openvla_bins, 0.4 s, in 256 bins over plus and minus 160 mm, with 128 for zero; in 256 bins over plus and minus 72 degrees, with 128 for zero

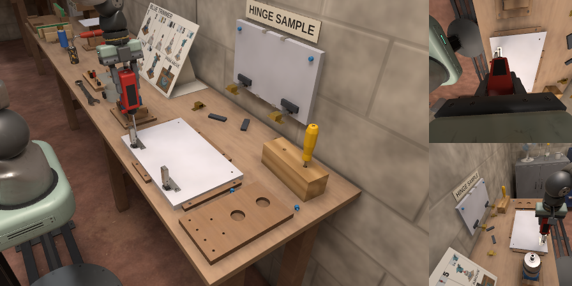R -245 -159 931, 11 89 44, 83 -32 45, 42. Camera 624, 1 -81 -58

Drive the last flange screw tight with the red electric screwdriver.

128 129 129 128 128 128 74
